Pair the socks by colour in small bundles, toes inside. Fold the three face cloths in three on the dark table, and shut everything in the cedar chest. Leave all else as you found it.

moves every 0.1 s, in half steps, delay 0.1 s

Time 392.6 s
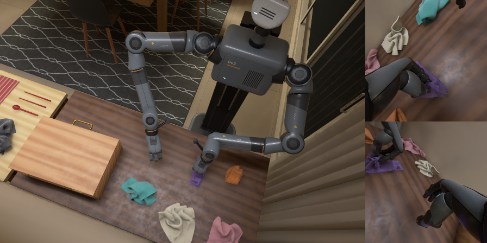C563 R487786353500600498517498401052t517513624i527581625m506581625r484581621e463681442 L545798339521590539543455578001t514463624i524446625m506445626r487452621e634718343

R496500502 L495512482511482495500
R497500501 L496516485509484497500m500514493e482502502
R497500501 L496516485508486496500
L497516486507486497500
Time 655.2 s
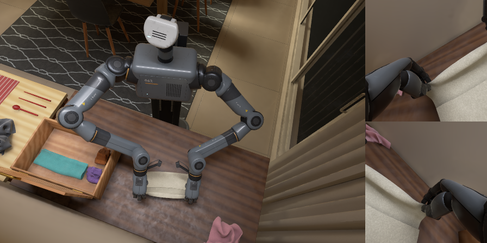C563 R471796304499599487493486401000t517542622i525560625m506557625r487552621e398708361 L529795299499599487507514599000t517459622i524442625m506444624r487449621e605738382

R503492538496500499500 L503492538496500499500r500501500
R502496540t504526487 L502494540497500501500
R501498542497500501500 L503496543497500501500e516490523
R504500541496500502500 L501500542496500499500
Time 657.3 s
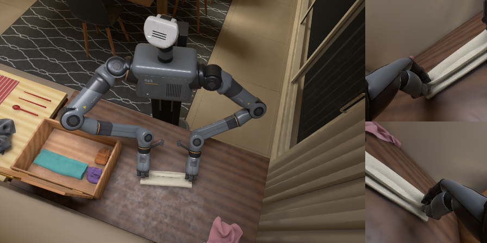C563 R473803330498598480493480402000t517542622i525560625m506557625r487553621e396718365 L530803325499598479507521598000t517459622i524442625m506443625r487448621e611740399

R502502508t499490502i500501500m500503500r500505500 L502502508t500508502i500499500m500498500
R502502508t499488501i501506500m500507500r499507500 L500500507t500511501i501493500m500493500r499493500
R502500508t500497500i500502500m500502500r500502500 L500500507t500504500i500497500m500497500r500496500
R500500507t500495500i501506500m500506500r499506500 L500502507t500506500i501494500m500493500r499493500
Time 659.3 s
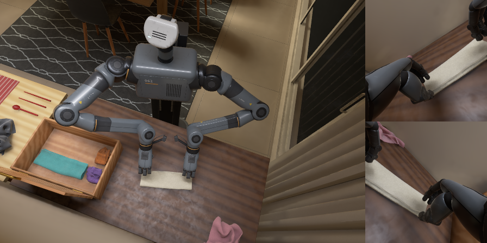C563 R476791334500600495493495400031t516524624i526570625m506571625r485571621e394709364 L526790330500600494507506600031t517477624i526430625m506429625r485429621e612735393

hold
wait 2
R500506500497498501500t500497500i500502500m500502500r500502500 L501506498t500502500i500498500m500498500r500498500
R499512497494498501500 L499512497497500501500
R499520494493498500500e507512497 L499520494492500502500
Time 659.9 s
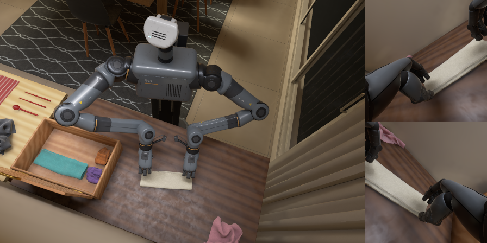C563 R476791333499600494493494400033t516522624i526571625m506572625r485572621e394710364 L526791330500600494507506600033t517478624i526429625m506428625r485428621e612736393

R501528491490498500500e509514494 L498528492490500500500
R500534493490498500500 L498536492490500500500
R500536493490500500500 L498538492490500500500
R499538494493500500500 L499538494492500502500
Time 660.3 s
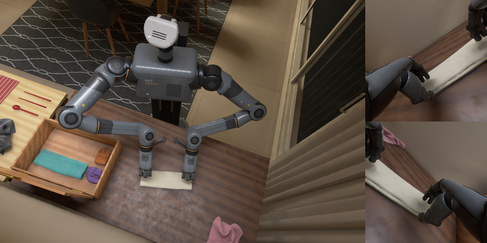C563 R476799331499599486494486401035t516521624i526572625m506573625r485573621e396715363 L526799328499599486507514599034t517479624i526428625m506427625r485427621e610741396

R499538497494500501500 L499536497494500501500e494512506
R499534497496500499500 L499534497e494510501
R501530498 L499530497497500501500e493512503
R499522497 L500522500
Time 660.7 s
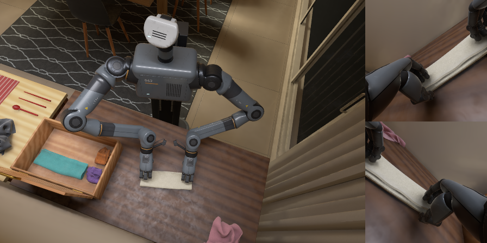C563 R476806331499599483495483402035t516521624i526572625m506573625r485573621e398720363 L526806327499599483507517598034t517479624i526428625m506427625r485427621e608744397

R500514500 L502514501
R500508500 L500508500
R500506500500500500500t501500500 L500506500
Lt500501500
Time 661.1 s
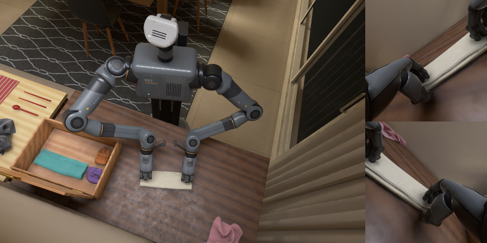C563 R476807330499598483495483402035t516521623i526572625m506573624r485573621e399721364 L526807327499598482507518598034t517478624i526428625m506427625r485427621e608744397

hold
Rt501502500i500498500m500498500r500498500 Lt500499500i500502500m500502500r500502500
R499506497t501505500i500497500m500499500r501494500 L499506497t501495500i500503500m500501500r501506500
Rt502513498i499493499m500496499 L501506496500500500500t501488498i500506499m500503499
R499506494497500501500t502522494i499488497m500494498 L501506496t502479494i499511497m500506498
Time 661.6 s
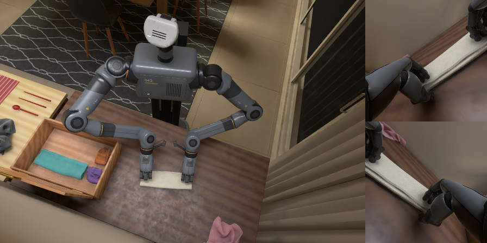C563 R476808330499599483495483402031t517524623i526571625m506572624r485569621e399721364 L526808327499598482507518598031t517476624i526429625m506428624r485431621e608744397

R501506496t502523493i499486496m500492498r500497500 L501504496t502479493i499513496m500507498r500503500
R499504497t502522491i499485495m500491498r500497500 L499504497500500500500t503477491i499516495m500508498r500503500
R499504497500500500500t502515494i499487496r500496500 L499504497497500501500t502484494m500507499r500503500
Ri499486496m500493498r500496500 L499504497i499512497m500506499r500503500
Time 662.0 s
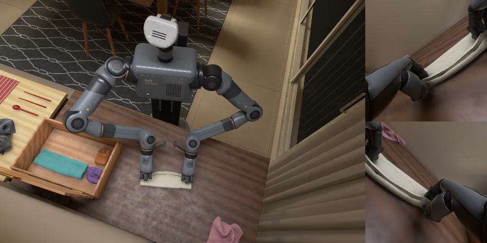C563 R476808329499598481495481402004t518544618i525563623m506565623r486565621e399722363 L526808326499598481507519598004t518456618i525437623m506435622r486435621e608745397

R499504497500500500500t502513494m500493498 L502504497t502486494i499514496m500506498r500503500
R498506496499500502500t502514494i499485496m500493499r500497500 L501506496500500500500t502485493i499515495m500507498r500503500
R498506496497500501500t502515493i499485495m500492498r500497500 L501506496498500499500i499515495m500507498r500503500
R498506496t502516493i499484495 L502506494497500501500t502484493
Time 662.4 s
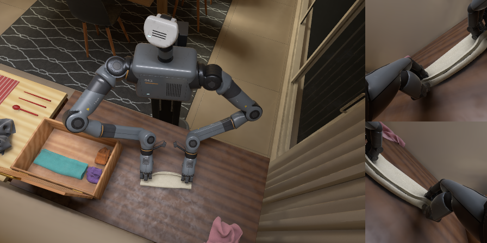C563 R476808329499598480495480402003t518543619i525562623m506563623r486562621e399722363 L525808325498598480507520598002t518456619i525438623m506437623r486438621e608745397

R497508493497500501500t502517493m500492498r500497500e505500496 L502506494497500501500i499515495m500507498r500502500
R497508493497500501500 L502506494496500499500t502483493i499516495r500502500
R499506494497500501500t502518492i499483494r500498500 L502508494m500507498
R498508496m500492497r500498500 L502508494498498499500t502482492i499517494m500508498
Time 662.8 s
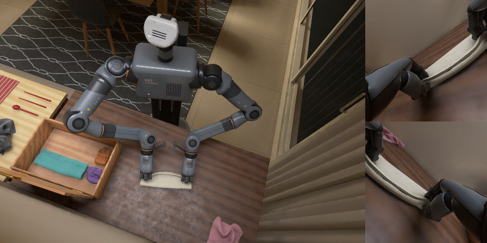C563 R477808328499597476495476403002t518543619i525562624m506561624r486558621e400722363 L525808325498597476507524597001t518456619i525438624m506438623r486441621e607746398

Rt502519492 Lr500502500
Ri499482494 Lt502481491i499518494m500508497
Rm500492497 Lm500508497
Rt502519491i498481493m500491497r500498499
Rt502520490i498480492 Lt502480491i499518493m500509497r500502500
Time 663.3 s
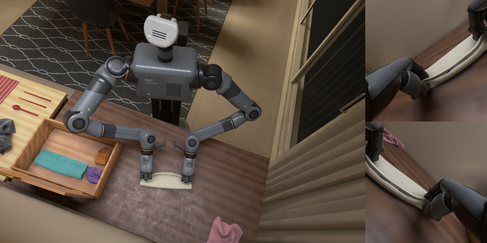C563 R477808328499597476495476403001t518544620i525562625m506561624r487557621e400722363 L525807324498597475507525597001t518456620i525439624m506439624r487443621e607746398

Rm500490496
R496504495r500498500 L502504497i498519493
R496498495 L502500497503500499500t502479490m500509496
R496492495 L503494495
R498484496503500499500 L502486494503500499500r500502500
R499478494503500499500 L502478494503500499500m500510496
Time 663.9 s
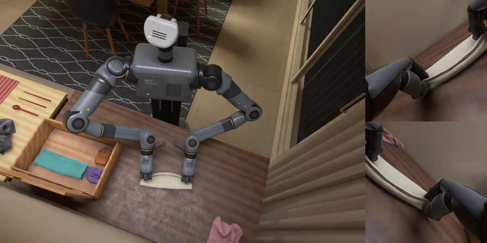C563 R476806327499597476495476403001t518543620i525562625m506560624r487555621e399721363 L525806324498597476507524597001t518456620i525439625m506439624r487444621e608745397

R501474496503500499500 L501474496503500499500i498520492
R499474497 L499474497503500499500
R499478497502502501500e498480496 L499478497503500499500t503478489e505484489
R499486497 L501484498
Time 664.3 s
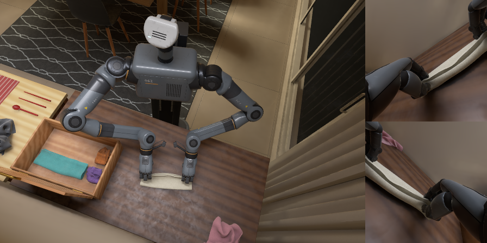C563 R476801326499598478495478403001t518543620i525562625m506560624r487555621e398717363 L525801323498598478507522597001t518456621i525439625m506440625r487446621e609742395

R501490498502500501500 L501490498
hold
L500498500
hold
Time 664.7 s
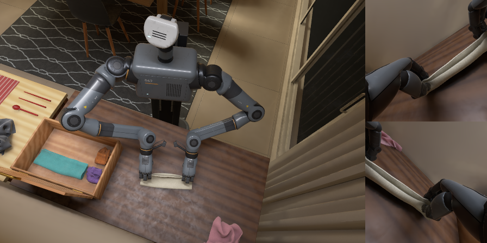C563 R476799326498598479495479402001t518543620i525562625m506560624r487555621e398716363 L526799323499598479507521598001t518456621i525439625m506440625r487446621e609742395

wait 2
R497492498 L497492498
R494484494 L494484494502500501500
R489472488503500499500 L491472489
R487464484 L486464485503498499500
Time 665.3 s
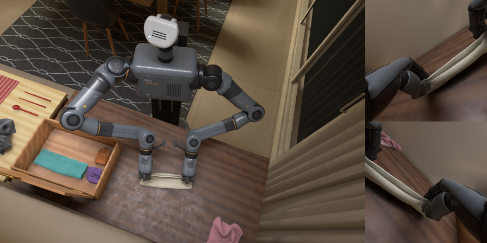C563 R475797325498598479495479402001t518543620i525562625m506560624r487555621e396713364 L525797322498598480507520598001t518456621i525439625m506440625r487446621e609741393

R483458482503498499500e482460509 L481458485
R482454480503498499500 L482454483503498499500
R482452480503500499500 L483450486504498498500
R482452480504500501500 L482450488504496498500
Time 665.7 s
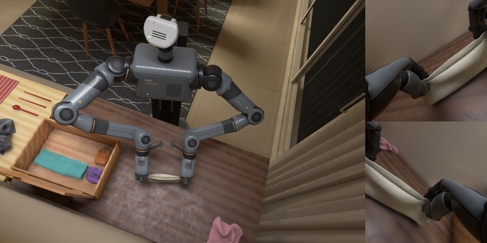C563 R472789321499598481495481402001t518543620i525562625m506560624r487555621e393707365 L522789319499598481506519598001t518456621i525439625m506440625r487446621e607741389

R480452479504498501500 L482452488503496499500e485494466
R480450479503496499500 L481454489504496501500e483492464
R477452480504494501500 L480452491504494501500
R479452481506492499500e482456527 L480450491506492499500
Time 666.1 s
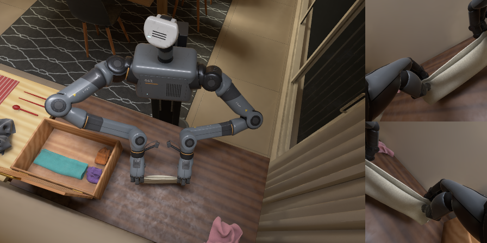C563 R468778317499599484497484401001t518543620i525562625m506560624r487555621e388699370 L518778316499599484503516599001t518457621i525439625m506440625r487446621e603740382

R479452481506492499500 L478452493506492499500
R477452480504492501500 L477452494504492501500
R475454480504490501500 L475456498504492501500
R473456482507490500500t502521490 L475456498506490499500
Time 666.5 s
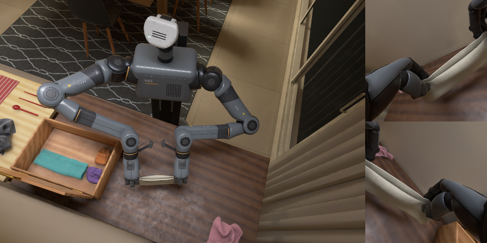C563 R463767312500599488504488401001t518543620i525561625m506560624r487555621e383688377 L512767314500599488496512599001t518457621i525439625m506440625r487446621e595741372

R472456481507490500500 L471456500506490499500
R470456480507488500500r500499500 L468458500507488500500e453494456
R471460483506488502500 L470462501507488500500
R474466485504490501500 L472466503507490500500
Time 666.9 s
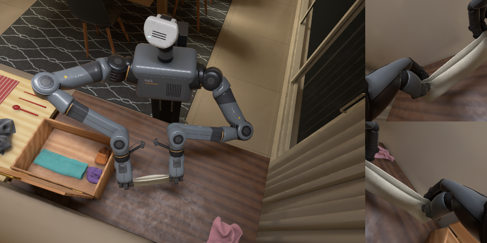C563 R458759309501600493511493401001t518543620i525561625m506560624r487555621e380684383 L507759314501600493489507599001t518457621i525439625m506440625r487446621e588740365

R481476489504492501500 L478476504504492501500
R487484494504494501500e502482508 L486484503503494499500m500510496
R492492497 L493492503r500501500
hold
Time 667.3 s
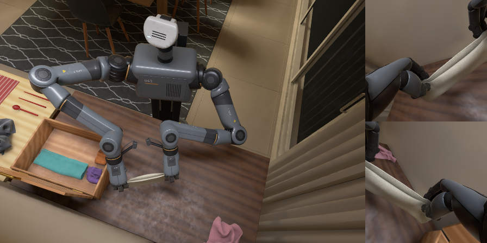C563 R453753306501600497518497402001t519543620i525561625m506560624r487554621e379680386 L502753315501600496482504598001t517457621i525439625m506440625r487446621e580740359

R500500500 Lt503477489
hold
hold
Li498520492 B500500497
Lm500511495 B500500488
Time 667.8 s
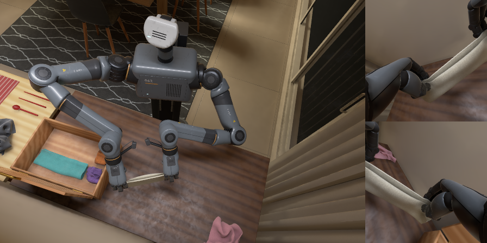C563 R453753306501600497518497402001t519543620i525561625m506560624r487554621e379679387 L501753315501600497482504598001t517457621i525439625m506440625r487446621e579740359

B500500476
R497500501 B500500462
R494500501 B500500452
L496500502 B500500443
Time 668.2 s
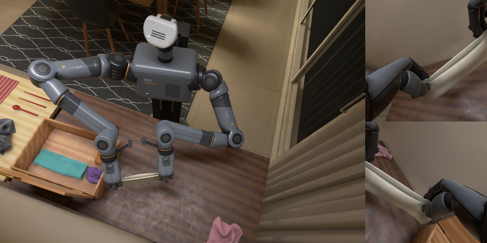C563 R442753310500600497510497401001t518543620i525561625m506560624r487554621e375679399 L492753315501600497490503599001t517457621i525439625m506440625r487446621e571740351

R496500502 B500500436
L500498500 B500500430
L500498500 B500500425
B500500422
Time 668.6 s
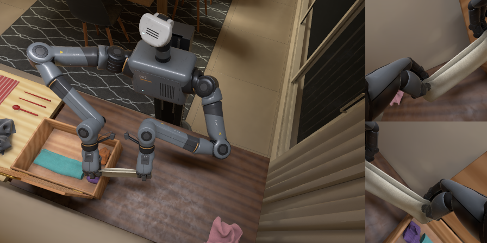C563 R421753321500600497493497400001t518543620i525561625m506560624r487554621e370679417 L470753318500600496507503600001t518457621i525439625m506440625r487446621e556740341

L499500502 B500500421
B500500423
B500500427
R502498501m500490496 B500500432
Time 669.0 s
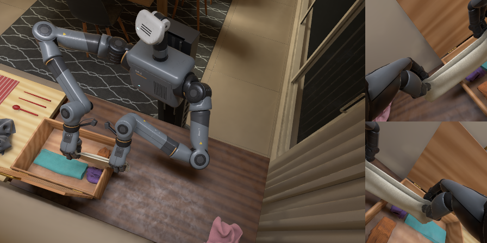C563 R392753344499600497467497406001t517543620i525561625m506560624r487554621e369679454 L439753328499600497533503594000t518457621i525439625m506441625r487446621e525740327

B500500439
Rt504522489 B500500447
R501500498 L503500499 B500500458
L504500498 B500500470
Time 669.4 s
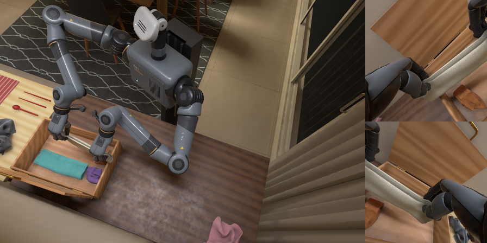C563 R377753364499600497451497413001t516543620i525561625m506560625r487554621e373679475 L420753340499600497549504587000t518457621i525439625m506441625r487446621e506740324

B500500481
R502498497
R502500497i498480492 L502500497
R501500498
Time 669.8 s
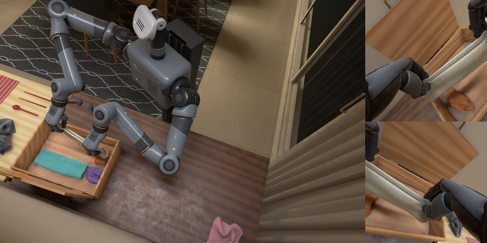C563 R374753370498600497447497415001t516543620i525561625m506560625r487554621e374679478 L416753344499600497553504585000t519457621i525439625m506441625r487446621e503740323

hold
hold
hold
hold
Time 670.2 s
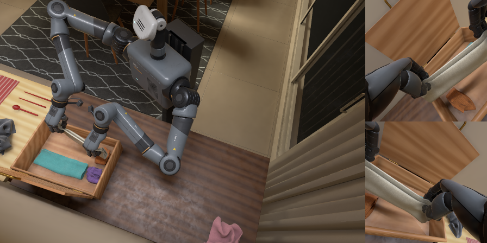C563 R374753369498600497447497415001t516543621i525560625m506560625r487554621e374679478 L416753343498600497553504585000t519457621i525439625m506441625r487446621e503740323

R488500499503498499500 L492500504501498498500e488494499
R476500500504496498500 L482500509504496498500e474486499
R460502499507492497500 L466502515508492496500e458478501
R447504500509488497500 L456504519509488494500e446472505
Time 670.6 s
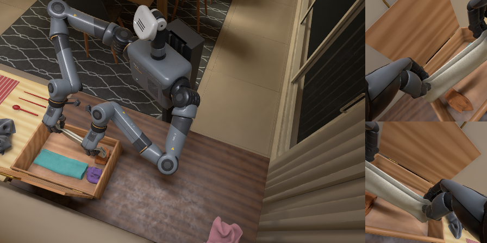C563 R369753369500600500450500413001t516543621i525560625m506560625r487554621e374679478 L412753345500600500550500587000t518457621i525439625m506441625r487446621e498737323

R440504500512488496500r500499500 L452504521512488493500e445468506
R441506501514488497500 L452508521513488495500e448470509
R446506502516488498500 L455508520513488495500e453470509
R451510505517488497500t504523489 L458512520514488493500t503476488e457470510
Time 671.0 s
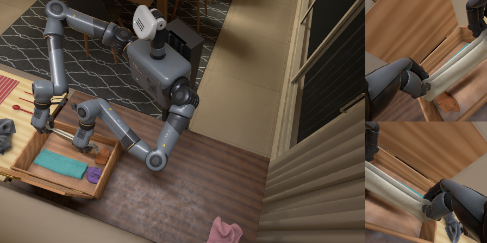C563 R357755370502599511459510410001t517543621i525560625m506560624r487554621e374677473 L402755350505599509541490591000t518457621i525439625m506441625r487446621e486730325

R457518507517488497500 L461520519516490494500e466472508
R460528509516490498500 L465530520515490496500e471476507
R466540508517490500500m500490496 L470540519515490496500r500501500e477478506
R468548508517490500500 L474548521516492494500e478480507
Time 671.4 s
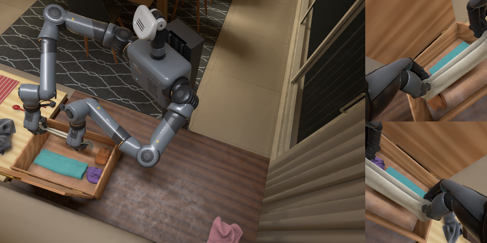C563 R348761372503597523467523409001t517542621i525560625m506560624r487554621e372679467 L394761355508597521533478592000t518457621i525440625m506441625r487447621e479725327

R472552505516492498500 L479552520516494494500t503476488e483496510
R479550505516494498500 L484550516514494497500i498520492e489514512
R485538504512496501500 L489542512511496498500e496516509
R492526504506496502500t504524488 L496528509508498498500e497514508
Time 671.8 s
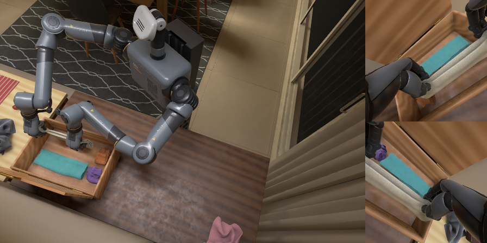C563 R343771373502594534472533410001t517542621i525560625m506559625r487554621e371683459 L390771358510595531528467590000t518457621i525440625m506441625r487447621e476725330

R496512502 L499514504
R499502502502500501500
hold
R500500500
